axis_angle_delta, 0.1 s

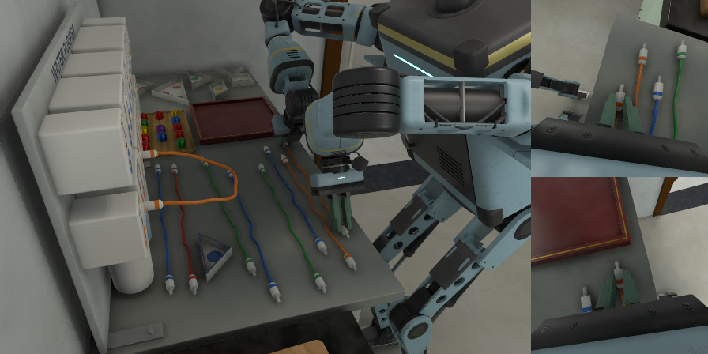R 330 -322 816, 1 -55 -83, -100 -1 -1, 13. L 324 81 817, 0 55 -84, 100 2 1, 13. Base. Camera 685 697 1409, -23 -80 -56, -96 27 1

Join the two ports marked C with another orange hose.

right position: 0.0 0.0 1.5; rotation: 0.63 -0.71 0.30 0.2; gripper: 0.0
left position: 0.0 0.0 1.5; gripper: 0.0
